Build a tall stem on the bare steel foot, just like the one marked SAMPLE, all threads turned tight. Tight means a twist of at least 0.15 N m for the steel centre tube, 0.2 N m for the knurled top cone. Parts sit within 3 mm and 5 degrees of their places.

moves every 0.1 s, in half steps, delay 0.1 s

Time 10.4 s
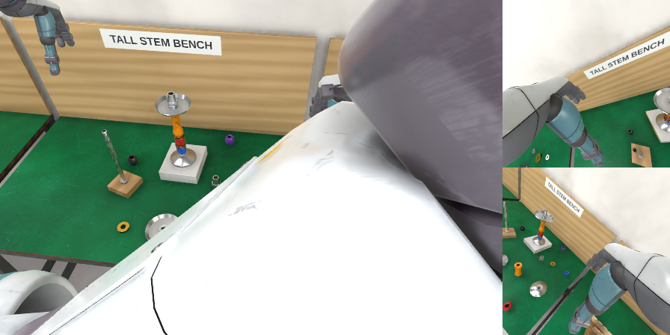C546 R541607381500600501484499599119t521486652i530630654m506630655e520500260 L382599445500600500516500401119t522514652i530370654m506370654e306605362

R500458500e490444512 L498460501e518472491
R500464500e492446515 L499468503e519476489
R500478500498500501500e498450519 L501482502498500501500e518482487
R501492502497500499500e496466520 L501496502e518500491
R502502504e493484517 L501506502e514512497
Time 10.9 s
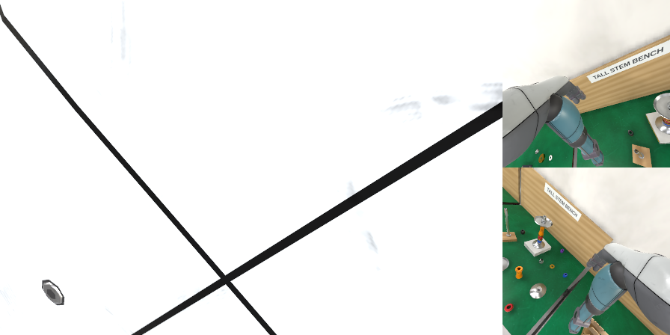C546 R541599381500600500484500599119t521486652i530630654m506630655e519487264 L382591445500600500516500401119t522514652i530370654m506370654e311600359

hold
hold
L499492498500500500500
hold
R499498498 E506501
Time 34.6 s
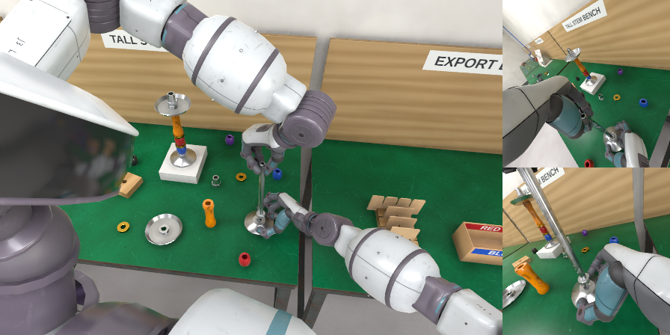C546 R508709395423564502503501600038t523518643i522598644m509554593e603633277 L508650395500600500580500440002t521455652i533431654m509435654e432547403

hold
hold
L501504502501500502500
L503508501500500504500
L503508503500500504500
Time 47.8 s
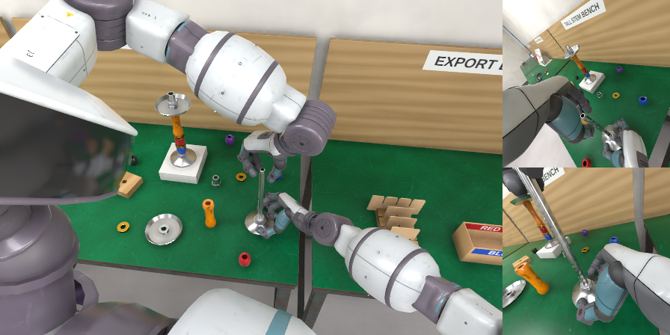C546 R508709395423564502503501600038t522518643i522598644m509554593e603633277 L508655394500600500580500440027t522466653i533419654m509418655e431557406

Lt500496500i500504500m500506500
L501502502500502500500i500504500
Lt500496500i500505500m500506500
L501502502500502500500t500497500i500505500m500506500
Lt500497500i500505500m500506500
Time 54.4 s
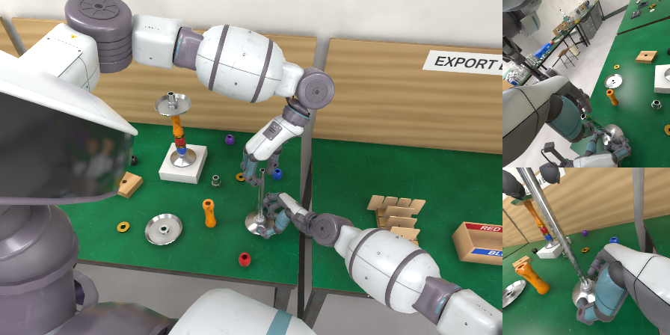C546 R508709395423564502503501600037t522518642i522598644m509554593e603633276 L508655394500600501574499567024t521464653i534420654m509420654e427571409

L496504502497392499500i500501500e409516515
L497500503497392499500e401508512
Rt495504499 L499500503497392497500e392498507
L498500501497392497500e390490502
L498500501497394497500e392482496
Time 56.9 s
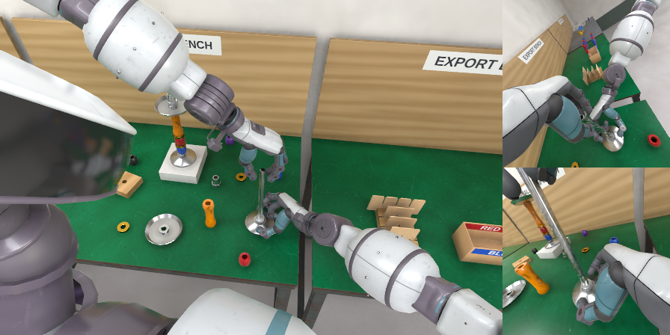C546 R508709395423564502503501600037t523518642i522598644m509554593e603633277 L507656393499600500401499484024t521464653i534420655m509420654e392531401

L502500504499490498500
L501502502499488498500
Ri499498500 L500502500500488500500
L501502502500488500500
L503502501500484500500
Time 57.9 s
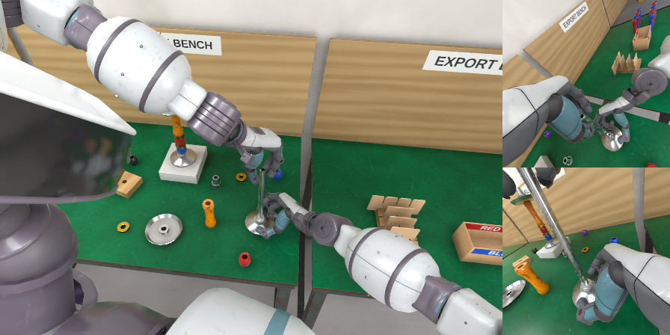C546 R508709395423564502503501600037t523518642i523598644m509554593e603633277 L508655394501600499436500423024t521464653i534420655m509420654e392548407

L504504498501404502500
Ri498498501 L505502502501400502500e615510499
L503506503502396504500
L503502503502394504500e612516491
Rt495502500 L503502501499394503500e602508484
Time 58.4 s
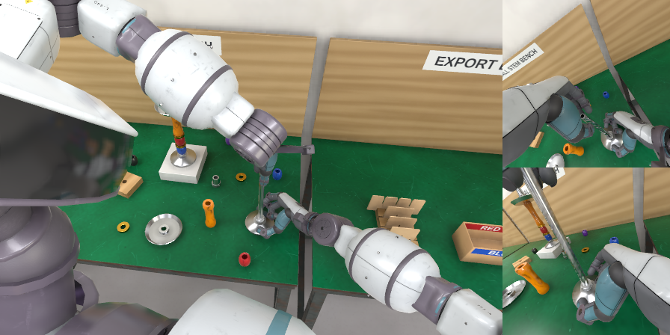C546 R508709395423564502503501600037t523518642i522597644m509554593e603633277 L508655394502600500525499403024t521464653i534420655m509420654e418553408

L503502503499394503500
L503502503500400504500e566528491
L501506502498436505500
hold
L500502500
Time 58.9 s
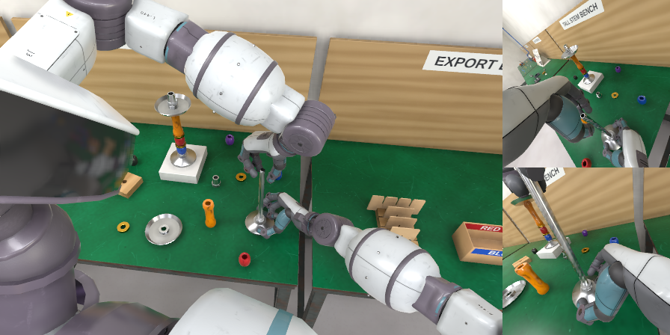C546 R508709395423564502503501600037t523518643i522597644m509554593e603633277 L508655394500600500580500440024t521464653i534420655m509420654e431557406

L500502500500500500500
hold
Ri499499500
Lt500498500i500502500m500501500
Lt500495500i500505500m500504500
Ri498499500 Lt500495500i500505500
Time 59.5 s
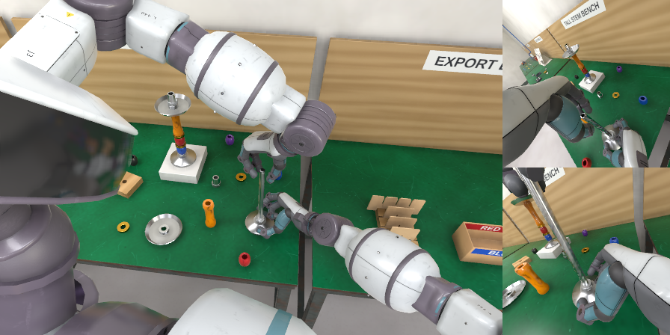C546 R508709395423564502503501600037t523518643i523598644m509554593e603633277 L508655394500600500580500440021t521463653i534422655m509421654e431557406

L502502504500502500500t500495500i500505500m500504500
Lt500495500i500505500m500504500
L502502504500502500500t500496500i500505500m500504500
L501502502500502500500t500496500i500506500m500504500
L501502502500504500500t500495500i500506500m500505500
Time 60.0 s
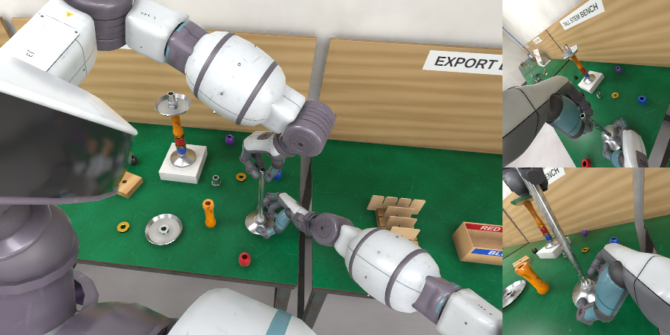C546 R508709395423564502503501600037t523518643i522598644m509554593e603633277 L508655394500600500579500439007t522456653i534430655m509427654e431557406

Ri499500500 Li500501500m499500500
L503502501498502501500t500497499i499502499m500501499
L503502501498504501500t500493497i499503498m500503498
Ri498499500 L501502502500512500500t501490496i498507497m500506497
L501502502500524500500
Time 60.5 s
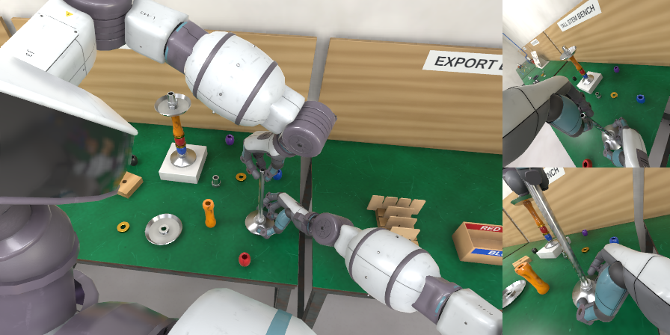C546 R508709395423564502503501600037t523518642i523598644m509554593e603633277 L509655394500600500577500436004t522453653i534431655m509428654e431557406

L501502502500554500500t501490497m499506498
L501500502500586500500e453466503
L500500500502602499500
L498500501502606499500e415468506
Ri498499500 L499500503499604498500e402474505
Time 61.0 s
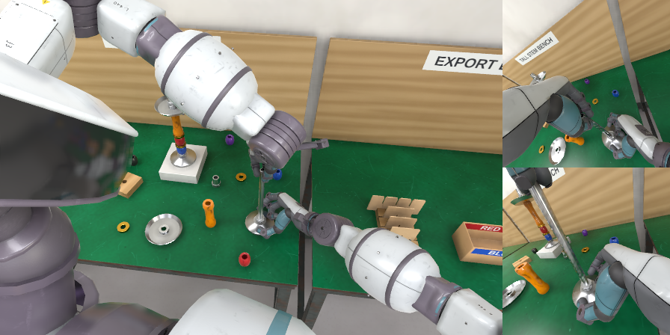C546 R508709395423564502503501600037t523519642i522598644m509554593e603633277 L508656393499600500520500402001t523452653i533433654m508429654e422551407

L501500502499602498500e393478505
L501500502499598498500
Rt494501500 L501500502499594498500t499491497e397492498
L502500504497590497500e412488492
L501500502497588497500
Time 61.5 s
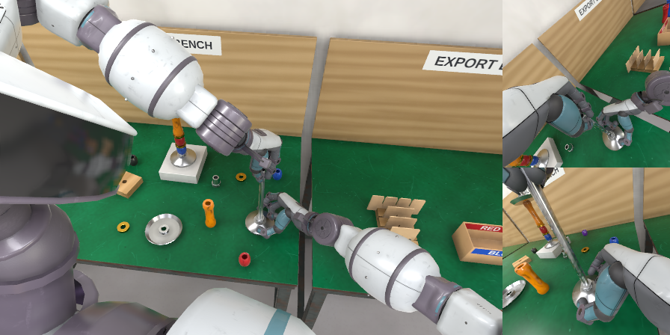C546 R508709395423564502503501600037t523518643i523598643m509554593e603633277 L508656393498600501428499431001t523453653i533433654m508430654e393545406

Ri498499501 L501500502497586499500e456464484
L502500504497580499500e498432475
L505500502497556497500
L505500502498530496500t498490497
L503500501499518498500i500503499
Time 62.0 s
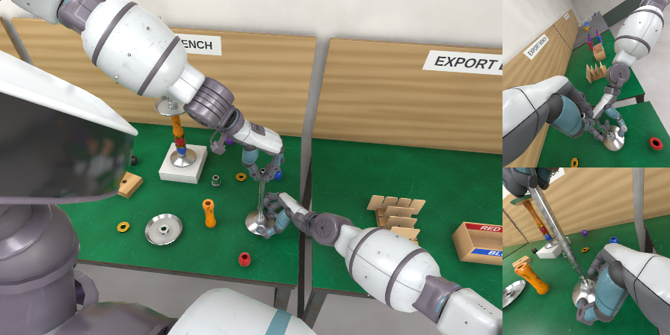C546 R508709395423564502503501600038t522518643i522598644m509554593e603633277 L507656394500600501401500483001t522454653i533434654m508430654e390533402

L503500501498514501500
L504500500498514501500
Ri498500501 L506500499498514501500e553450475
L505500502500514500500e540462481
L504500505500514500500e512496497
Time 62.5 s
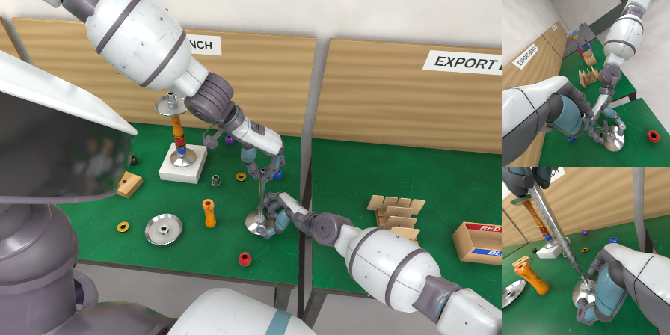C546 R508709395423564502503501600038t522518643i522597644m509554593e603633277 L507656394500600501400500497001t522453653i534434654m508430654e399522397

Rt495502499i498501500 L503502503500514500500
L504502500498514501500
L504500500498516501500
L503502503498526501500
L503502503500538500500e436622538
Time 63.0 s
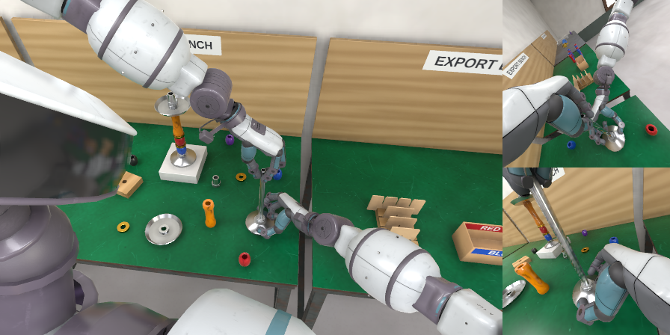C546 R508709395423564502503501600038t522519642i522598644m509554593e603633277 L508656394500600501401500514001t522453653i534435654m508430654e388538404

Rt495502500 L502502504498544501500
Ri498499501 L503500503498548501500
L503502501498560501500t497489496i499501500e493598520
L503502501498572501500
L503502503499582503500e546576517
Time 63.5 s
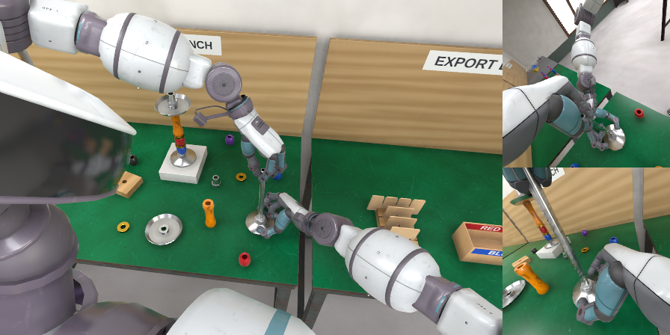C546 R508709395423564502503501600038t522518642i522598644m509554593e603633277 L507656394501600501421500562001t522453653i533434654m508430654e382565410

Rt495501500 L503502503499592503500e574556514
L504502500499600503500e592540511
Ri498499500 L504502500500604504500e607526506
L504502498500606504500e614514501
L504502498500606504500
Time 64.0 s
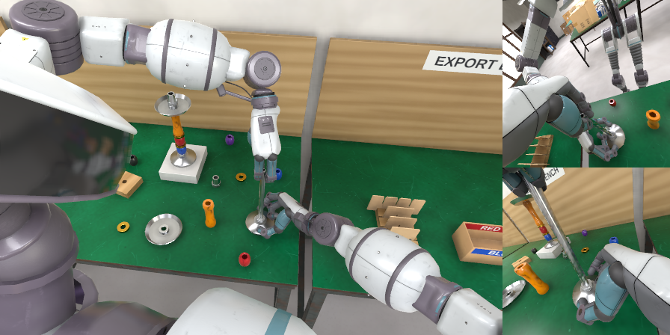C546 R508709395423564502503501600038t522518642i522598644m509554593e603633277 L508656395502600500501500600001t522453653i533434654m508430654e405575412

L503502497501606506500e605498490
L503502497502608506500e602478484
L503502497502608506500e594466481
L503502497502608506500e573470482
L501502497503608503500e556476484
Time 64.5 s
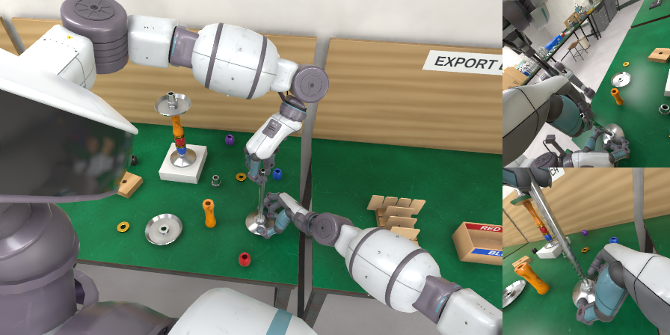C546 R508709395423564502503501600038t523518643i522598644m509554593e603633277 L509656395501600499584499554001t522453653i533434654m508430654e428570409

Ri499499501 L501502497503604503500
L499502498502570504500e525482492
L499502498502528504500
Ri498499500
L498502501
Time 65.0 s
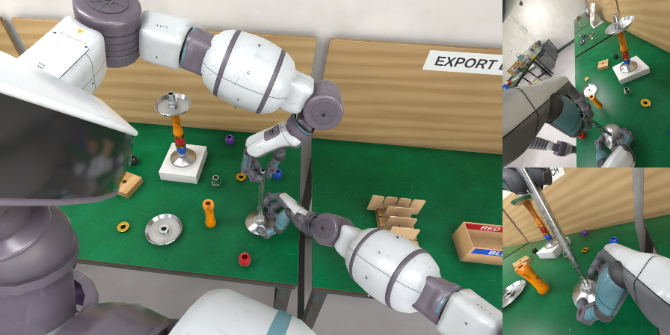C546 R508709395423564502503501600038t523518643i523598644m509554593e603633277 L509656394501600499600499506001t522453653i533433654m508430654e433566407

Ri498499500 L498502501501500502500t497492497
Lt499497499i500501500m500502499
L498502501500498500500t500501500i500499500m500499500
Rt494502499 L498502501500492500500
L498502501500484500500i500498500m500499500
L499502503500454500500t499500500m500498500
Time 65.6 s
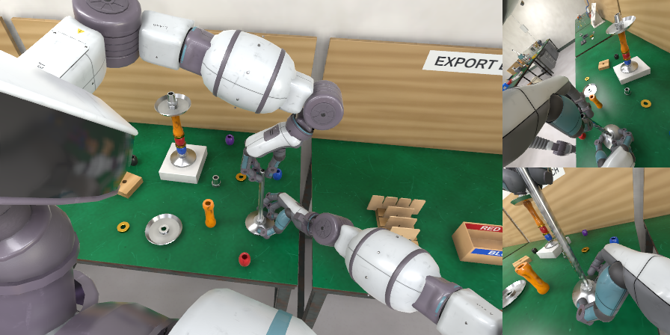C546 R508709395423564502503501600038t523518643i522598644m509554593e603633277 L508656394500600500600500510004t522455653i534432654m508429654e433567407

L499502503500418500500t499501500i500498500m500497500e475520508
L499502503498398501500t499506500i500492500m500494500
L500502504497394499500t500510499i500486500m500492500e445520515
L498504505497394499500t500508500m501494501e428516516
L498500505497394499500t500504500i500495500m501498500e415510515
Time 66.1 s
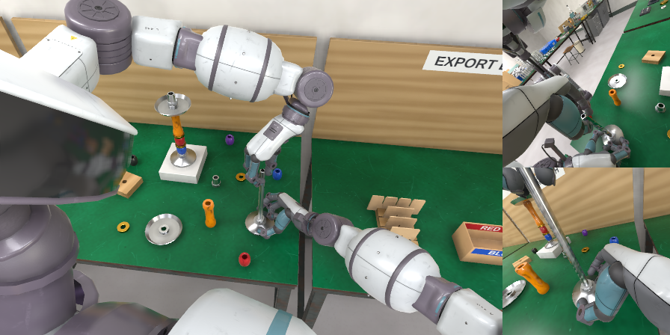C546 R508709395423564502503501600038t523518642i522598644m509554593e603633277 L508656394500600501562499578021t521462653i534421655m508421654e421572410

Rt494503500 L499500503497392497500i500501500e401506512
L497500503498392496500
L497498503498394496500e390490503
L498502501498396496500
L501500502498398496500e403468492
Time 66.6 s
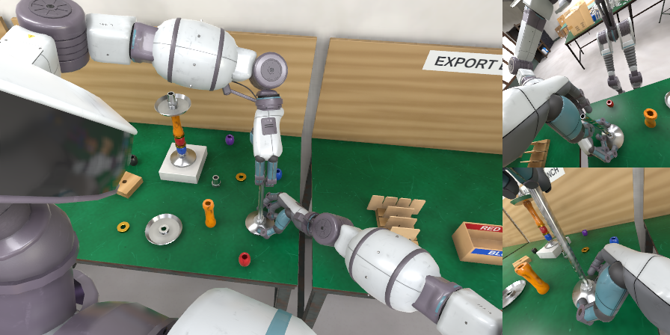C546 R508709395423564502503501600038t523518643i522598644m509554593e603633277 L508656394499600501468499595024t521464653i534420655m509421654e395571412

L500500500498402496500
L500498500498412496500e436438484
Rt494503499 L500500500500422496500e463420481
L501498502500436496500e491402478
L502500499501454497500
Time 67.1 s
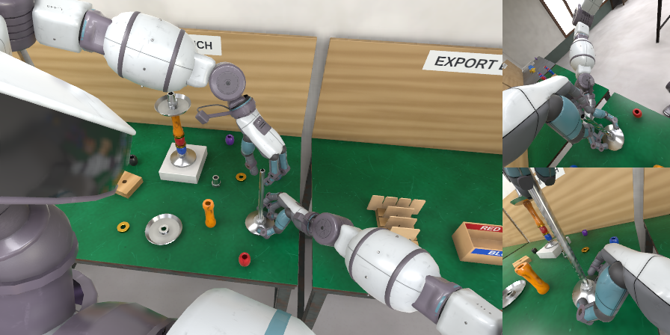C546 R508709395423564502503501600038t523518643i522598644m509554593e603633277 L508656394499600500409499541024t521464653i534420655m509421654e383552407

L502502499501466497500
L502502499499470498500
L501500502500470500500
L503500501500470500500e596372446
L502500499501478502500e582402452
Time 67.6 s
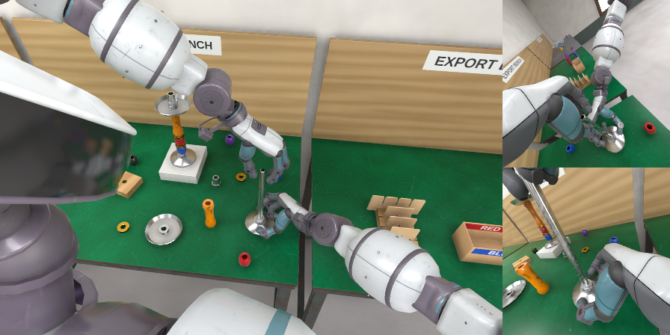C546 R508709395423564502503501600038t523518643i522598644m509554593e603633277 L508656394500600500400500509024t521464653i534420655m509421654e398525398

L498502501501486502500e539456474
L497504503500488500500e506488493
Ri499497500 L500502504500488500500e486514508
L503500503500488500500
L502502504500488500500
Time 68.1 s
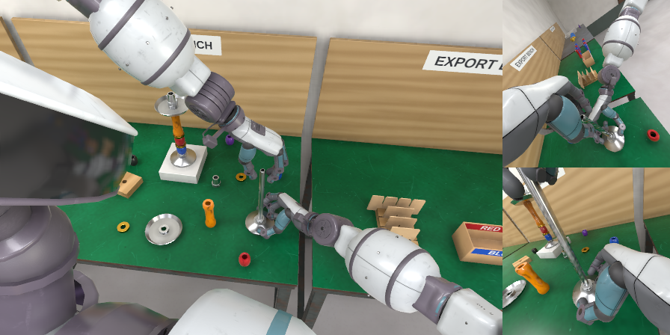C546 R508709395423564502503501600038t523519642i522598644m509554593e603633277 L508656393500600500400500496024t521464653i534420655m509421654e401521396

L502502504500488500500
Rt494502499 L501502502500488500500
L501502502500488500500
L502500504500488500500
L502502504500490500500
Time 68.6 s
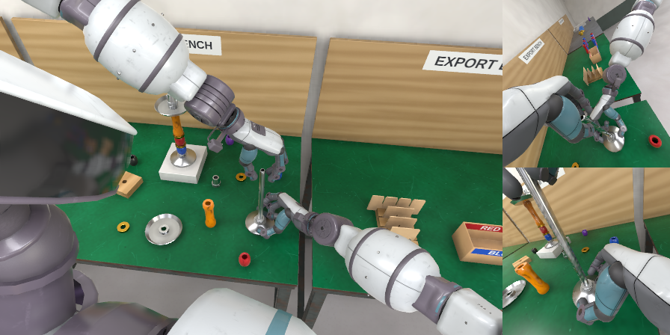C546 R508709395423564502503501600038t522518642i522598644m509554593e603633277 L508656393500600500401500484024t521464653i534420655m509421654e391532402

L501502502499490498500
Ri499497500 L501502502499488498500
L501502502500488500500
L501502502500488500500
L503504501498470501500
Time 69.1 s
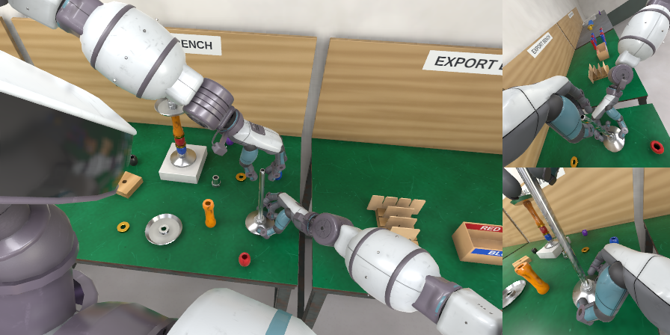C546 R508709395423564502503501600038t522518642i522598644m509554593e603633277 L508656393500600500404500473024t521464653i534420655m509421654e387539404

L503502503498440501500e499550518
L501504502500420500500
Rt494502500 L503502503502412499500e550530515
L504502500500410500500
L506502499501406502500e598506506
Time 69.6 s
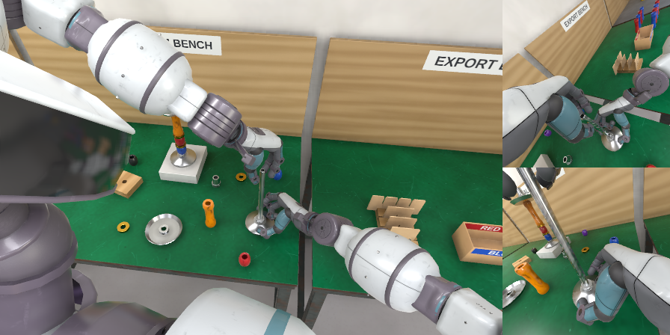C546 R508709395423564502503501600038t522518642i522598644m509554593e603633277 L508656394501600499432500427024t521464653i534420655m509421654e391548407

L504504500501402502500e616510500
Ri499497500 L505502502502398504500e617516498
Ri499497500 L503504501500394504500e609522495
L504498505501392502500e605506485
L503504503499392503500e594516486
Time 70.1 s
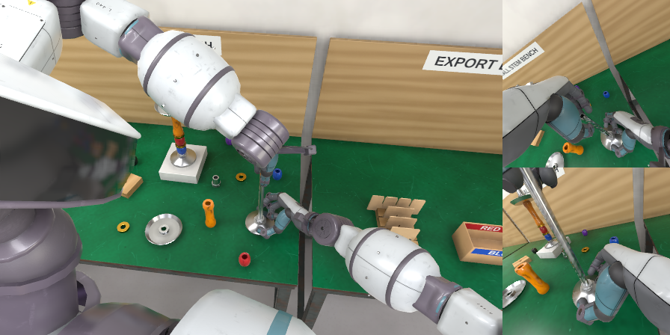C546 R508709395423564502503501600038t522518643i522598644m509554593e603633277 L508655394502600499527499404024t521464653i534420655m509421654e421552407

L500508500498394505500
L502502504500422504500e550528494
L502502504499464503500
hold
Rt494503499
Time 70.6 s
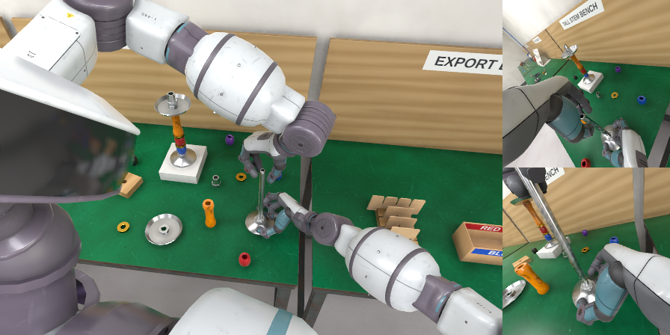C546 R508709395423564502503501600038t523518643i522598644m509554593e603633277 L509656394501600500580499440024t521464653i534420655m509421654e431558406

L501502502501500502500m500499500
Lt500497500i500504500m500503500
Lt500495500i500505500m500504500
L501502502500502500500i500505500
Lt500496500i500505500m500504500
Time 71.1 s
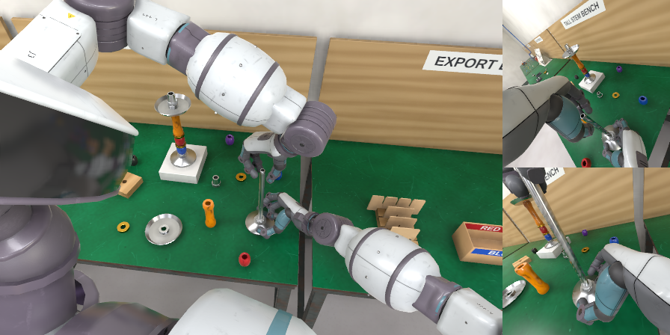C546 R508709395423564502503501600038t523518643i522598644m509554593e603633277 L509656394500600500580500440019t521462653i534423655m509423654e432558406

L501502502500502500500t500496500i500505500m500504500
Lt500496500i500505500m500504500
L501502502500502500500t500496500i500505500m500504500
L501502502500504500500t500496500i500506500m500504500
Lt500496500i500506500m500499500
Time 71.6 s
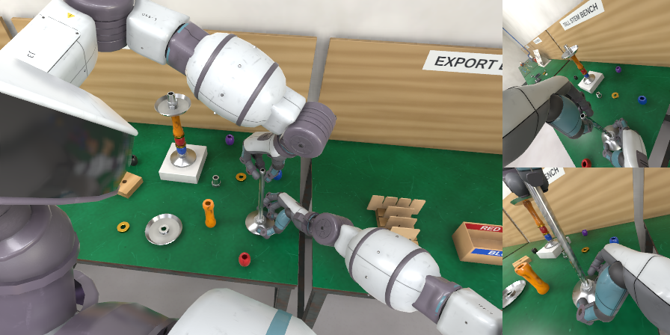C546 R508709395423564502503501600038t523518643i522598644m509554593e603633277 L508656394500600501579500438006t521456653i534431655m509428654e431557406

L503502501498504501500t500497499i499502499m500501499
L503502501498508501500t501493497i498502498m499503498
L501502502500516500500t501491497i498503498m499505498
Ri499496499 L500500500500542500500t501494498
L500500500500576500500i499505498e460466502
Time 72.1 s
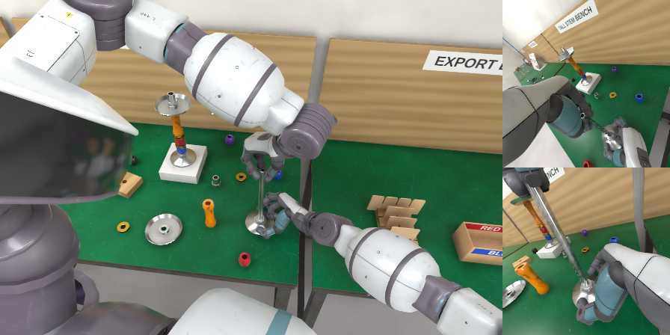C546 R508709395423564502503501600038t523518643i522598644m509554593e603633277 L509656394500600500571500430003t522453653i534431655m508429654e429556406

L500500500499598498500t500494498
Ri499496500 L498500501499606498500t499493498i499505498e419462504
L498500501502606499500t499492497i499505498m500504499
L500500500501604497500t499491497e396476506
L500502500499600498500i499505498
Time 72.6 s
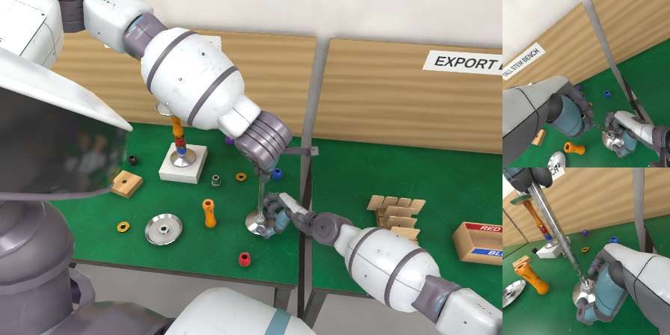C546 R508709395423564502503501600038t523518642i522598644m509554593e603633277 L508656393499600501489500401001t523453652i533433654m508430654e409547407

L499500503499596498500t498491497e393492500
L501498502499592498500
L501500502497590499500e420486491
L501500502497588499500e444468485
Ri499496500 L501500502497586497500e483442477
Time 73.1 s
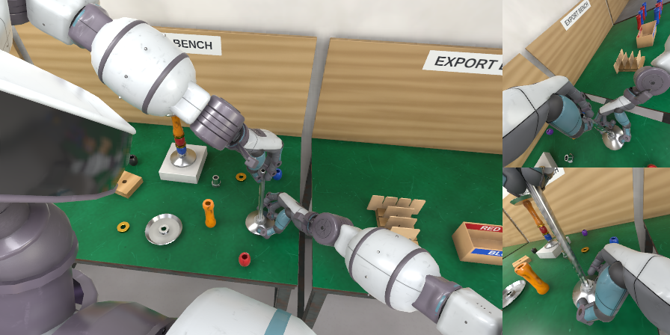C546 R508709395423564502503501600038t522518643i522598644m509554593e603633277 L507656393498600501417499445001t522453652i534433654m508430654e388542405

L503500501497566497500
L505498502497538499500
Ri499496500 L503500503497520499500
L503500501499514498500
Rt494503499 L503500501500514500500
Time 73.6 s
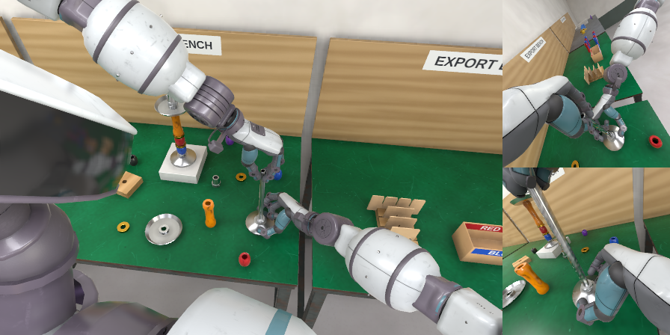C546 R508709395423564502503501600038t522518643i523598644m509554593e603633277 L507656393500600500401500486001t522453652i533434654m508430654e392530401

L503502501498514501500
L504500500498514501500t497491497i499503499e548450475
L503500503501514502500e529472486
L503500503501514502500e504500500
L503500503498514501500
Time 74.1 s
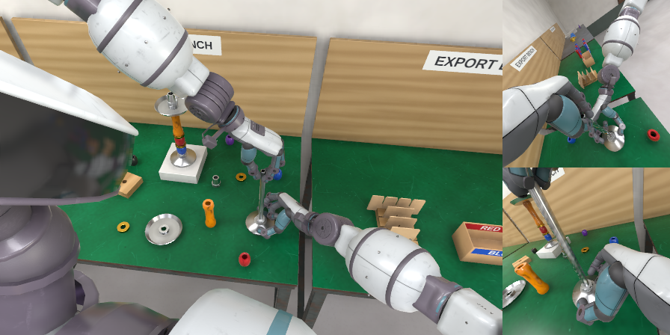C546 R508709395423564502503501600038t523518642i522598644m509554593e603633277 L507656394500600501400500500001t521453652i533434654m508430654e399523397

L504502500498514501500
L503500501500518500500
Ri499496501 L503500501500528500500
L502502504498540501500i500502500m501504498
L502502504498544501500
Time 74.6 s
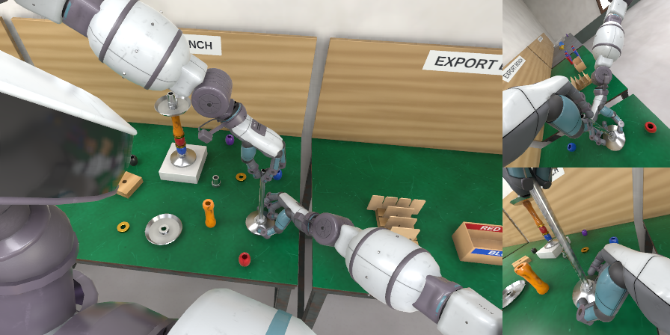C546 R508709395423564502503501600038t522518643i522598644m509554593e603633277 L508656394500600501402500520001t521454653i533434654m508431654e384547406

Ri499496500 L502502504498550501500e479604522
L503502501498564501500e502594519
L503502501499576503500
L501502502499586503500e555570516
L503502501497594503500e577550513
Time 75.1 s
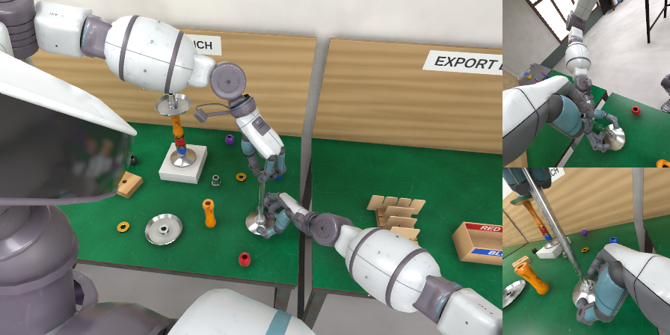C546 R508709395423564502503501600038t522518643i522597644m509554593e603633277 L508656394501600501424500565002t521454653i534434654m509430654e383566410

Ri499497499 L503504501498602505500
Rt494504498 L502504499500606504500t497491497m499506497e609524505
L502504499500606504500e613508499
L504502498502606504500e611500494
L504502498502608506500e604496488
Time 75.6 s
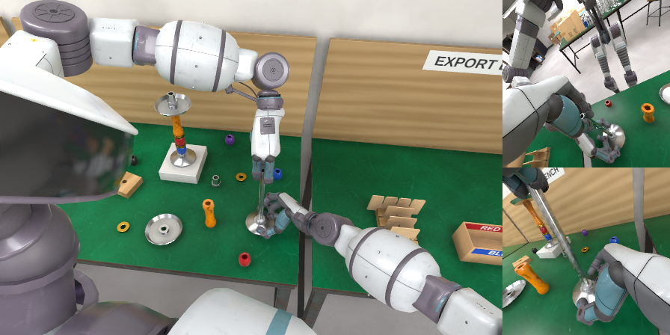C546 R508709395423564502503501600038t522518642i522598644m509554593e603633277 L508656395502600500516500599001t521454653i534435654m508430654e412575412

L502502499502608506500e594490486
L501502497502608506500e582484484
Rt495503499 L501502497502606506500
L501502497504606505500e553478486
L501502497503598503500
